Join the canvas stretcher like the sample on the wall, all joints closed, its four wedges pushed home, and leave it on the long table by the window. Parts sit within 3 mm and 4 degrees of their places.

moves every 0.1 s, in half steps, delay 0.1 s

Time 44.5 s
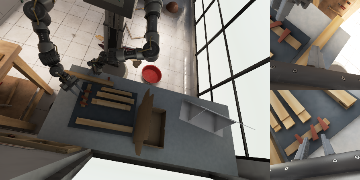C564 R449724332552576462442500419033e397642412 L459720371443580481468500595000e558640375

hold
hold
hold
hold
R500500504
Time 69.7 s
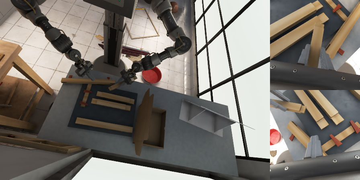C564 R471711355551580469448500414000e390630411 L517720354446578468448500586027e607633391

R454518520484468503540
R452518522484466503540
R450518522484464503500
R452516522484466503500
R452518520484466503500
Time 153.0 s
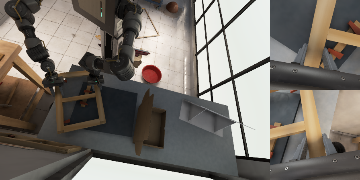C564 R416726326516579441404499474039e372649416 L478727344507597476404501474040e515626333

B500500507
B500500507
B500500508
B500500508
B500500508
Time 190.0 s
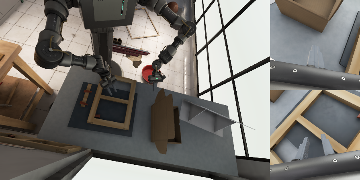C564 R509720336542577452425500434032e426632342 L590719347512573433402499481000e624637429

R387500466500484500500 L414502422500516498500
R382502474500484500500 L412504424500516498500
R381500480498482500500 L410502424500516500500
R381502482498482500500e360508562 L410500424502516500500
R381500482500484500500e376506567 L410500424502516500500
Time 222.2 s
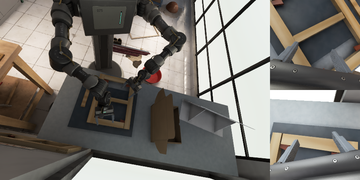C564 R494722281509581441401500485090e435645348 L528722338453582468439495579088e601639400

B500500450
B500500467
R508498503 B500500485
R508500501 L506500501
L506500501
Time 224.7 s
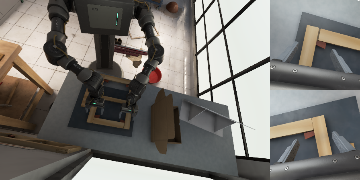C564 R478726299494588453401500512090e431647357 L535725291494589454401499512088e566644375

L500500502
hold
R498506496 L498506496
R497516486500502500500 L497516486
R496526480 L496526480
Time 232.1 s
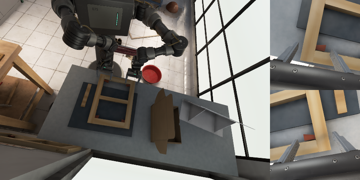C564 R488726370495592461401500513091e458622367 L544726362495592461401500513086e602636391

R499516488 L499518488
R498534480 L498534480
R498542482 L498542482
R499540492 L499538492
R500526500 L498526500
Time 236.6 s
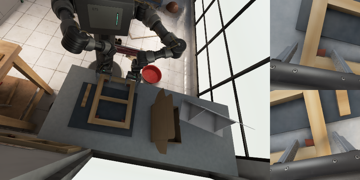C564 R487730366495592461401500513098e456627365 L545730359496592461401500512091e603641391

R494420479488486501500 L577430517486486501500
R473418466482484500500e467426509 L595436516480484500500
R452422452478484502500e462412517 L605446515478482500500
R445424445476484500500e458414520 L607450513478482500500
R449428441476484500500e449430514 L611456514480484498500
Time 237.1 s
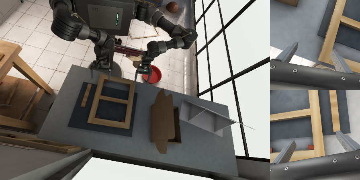C564 R482711359500586449400500501110e450610368 L565714363500585448400500500091e618632406

R457432444476484500500 L615462514482486498500
R472446449480486500500 L617470514486486499500
R491462461486488499500 L617474514488486499500
R502478476492492499500 L617478514490488499500
L617484516492490499500
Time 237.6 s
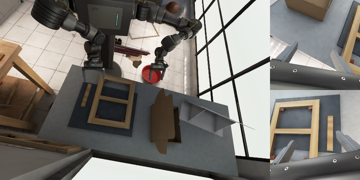C564 R475698347507577437401500489110e438598369 L592706366508578438401500488091e637635438

L621488517496490500500
L619492516498492500500
R500500500 L613494512500494500500
L608496509500494500500
L600494503500494500500
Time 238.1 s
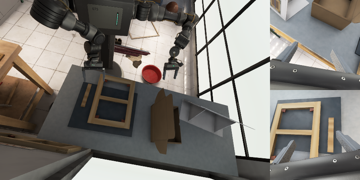C564 R475697347508577436401500488110e437598370 L621703370512577437402500481091e642642466

L595496498
L589496494500496498500
L589498494
L587498490
L585498487498498500500
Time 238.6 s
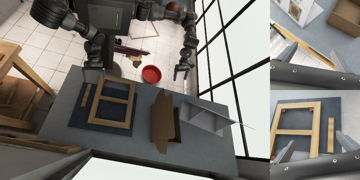C564 R475697347508577436401500488110e437598370 L644703369514577438402500478091e642643474

L575498486
L561500491500498500500
L537500493
hold
hold
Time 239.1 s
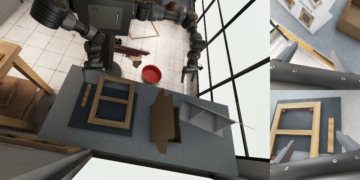C564 R475697347508577436401500488110e437598370 L658703367514577437403500477091e642643472

L498498502
hold
hold
hold
B500500492
B500500476
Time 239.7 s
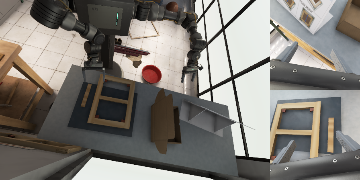C564 R475697347508577436401500488110e437598370 L658703367515577437403500477091e642643472

R496500500 L496498498 B500500457
L495498494 B500500445
B500500440
L496500498 B500500444
L500500502 B500500455
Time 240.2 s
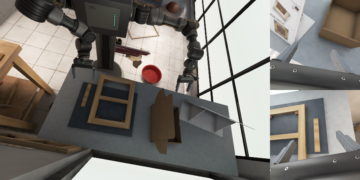C564 R455698349498577436400500503110e421598377 L639703340505577436400500492091e639643447

B500500472
L506500505
R504500500 L506500505
R504500500
hold
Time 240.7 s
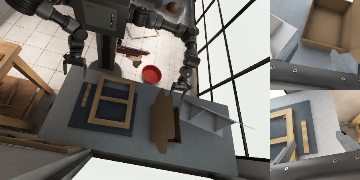C564 R443697352492577436401500512110e412598383 L626703327499577436400500501091e636643432

hold
hold
R498500500 L498498500
R498500500 L498498498
hold
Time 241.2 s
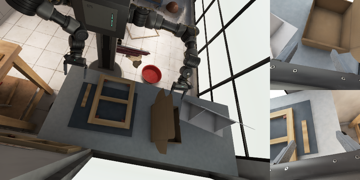C564 R444698352492577436401500512110e412598383 L626703327499577436400500501091e636643433

hold
R498500500 L498500500
hold
hold
hold
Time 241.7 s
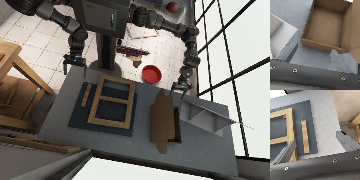C564 R443698352492577436401500512110e412598383 L626702327499577436400500501091e636643432

L500502472
L503506444498502500500
L503510420498504500500
L504514412498504500500
L502510410498504500500
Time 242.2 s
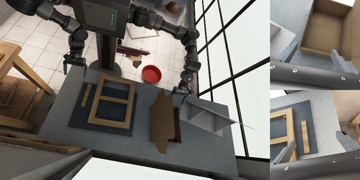C564 R443698352492577436401500512110e412598383 L627704316498576435400500503091e634642424

L504510410496502500500
L504508410496502500500
L504510412496502498500
L504510410496504498500
L506514412
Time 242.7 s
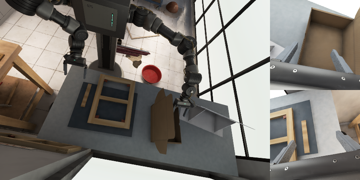C564 R444698352492577436401500512110e412598383 L628706296496575434400500506091e624643403

L505518418496502500500
L502528432498502500500
L502540458
L502550482
L502556498
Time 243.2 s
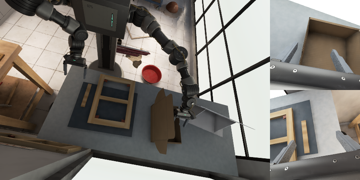C564 R443698352492577436401500512110e412598383 L628713278495574433400500508091e608648383

L498552502
L490536501
L480516500498500500500
L466504497498502500500
L458498494
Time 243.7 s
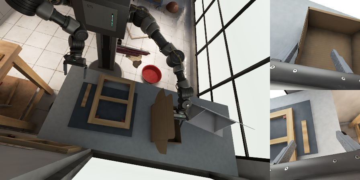C564 R444698352492577436401500512110e412598383 L626723278495573432400500508091e606654382

L451498492500504500500
L449498492500506500500
L447500489500506500500
L449500490500506500500
L449498492500506500500
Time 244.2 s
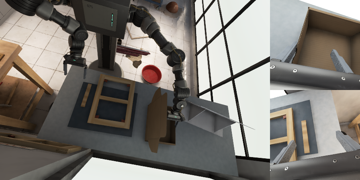C564 R444698352492577436401500512110e412598383 L616723276493573432401501511091e607654383

L449498492500506500500
L447500491500506500500e491492487
L447500489500506500500
L449500490500504500500
L453500490500504500500
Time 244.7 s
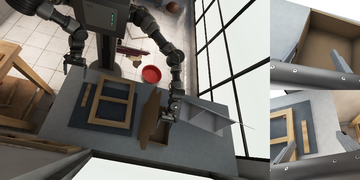C564 R444698352492577436401500512110e412598383 L602722273489573433401501516091e604653381

L471500491500504500500
L491496493
L508482495
L514466495
L514446497
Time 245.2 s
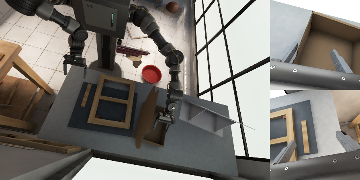C564 R444698352492577436401500512110e412598383 L598721271488573433402501518091e602652379

L510434501
L506432501
L502444500
L502468500
hold
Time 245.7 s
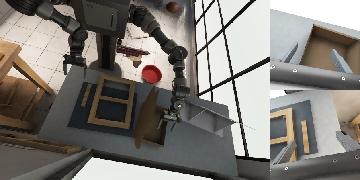C564 R443698352492577436401500512110e412598383 L600707271488573433402501518091e604645380

hold
hold
L498500500
L499498514500500500520
L501494538502498500500
L502490566
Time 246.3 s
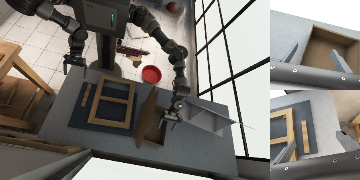C564 R443698352492577436401500512110e412598383 L600706272488573433402501518091e605644380

L503486585502496502500
L504486595502496500500
L502486595502496500500
L500488592502496500500
R498500500 L500488592502496500500
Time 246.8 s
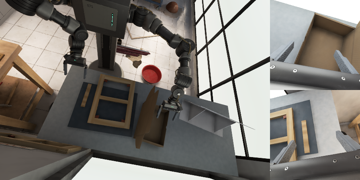C564 R444698352492577436401500512110e412598383 L601704289490574433401501515110e620642397

L502488595502494500500
L502486595
L502486595502496502500
L502488595504496500500
L502488595504494500500
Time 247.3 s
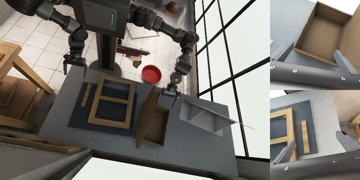C564 R443698352492577436401500512110e412598383 L601700314493575434401500511110e631641416

L502488593
L502488593502496500500
L504488595502496500500
L504488595504494500500
L502486593e512514575
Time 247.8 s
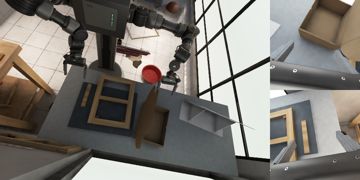C564 R443698352492577436401500512110e412598383 L602697336496576435400500507110e636642434

L501488580502496500500e506516567
L500492564502496500500e503516552
L501494540
L500498518
hold
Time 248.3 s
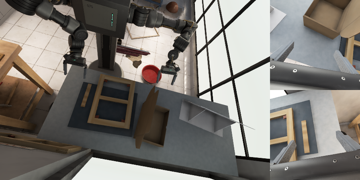C564 R443697352492577436401500512110e412598383 L602695354498576435400500503110e638645449

hold
hold
hold
hold
hold
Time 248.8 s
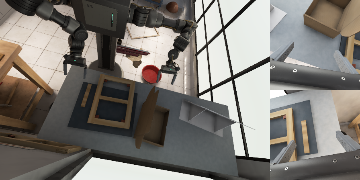C564 R443698352492577436401500512110e412598383 L602695354498577436400500503110e638645449

hold
hold
hold
hold
hold
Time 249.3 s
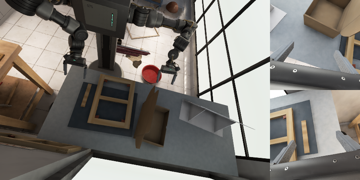C564 R443698352492577436401500512110e412598383 L602695354498577436400500503110e638645449

hold
hold
hold
hold
hold
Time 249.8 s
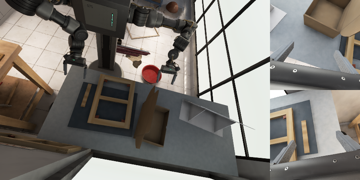C564 R443698352492577436401500512110e412598383 L602695354498577436400500503110e638645449

done
